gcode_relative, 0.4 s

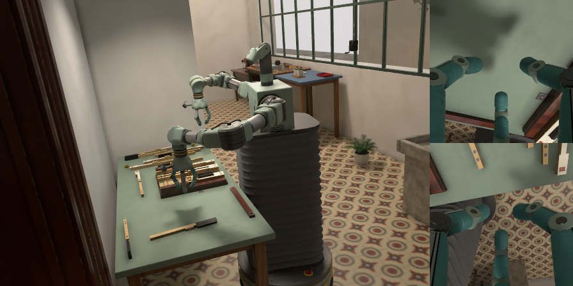R 370 -331 221, 0 0 -100, -53 -85 0, 32, tips 0 -24 147, 20 12 147, -21 12 146. L 489 313 108, 2 0 -100, 86 -52 2, 50, tips 0 33 147, 29 -16 147, -29 -17 147. Base. Camera 395 1760 771, -4 -95 -31, -99 8 -12

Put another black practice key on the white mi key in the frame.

T1 G91 G1 X0.0 Y0.3 Z0.1 A0.0 B0.0 C0.0 S31.8
T2 G91 G1 X-11.6 Y33.0 Z-7.4 A-0.3 B0.4 C32.4 S50.4
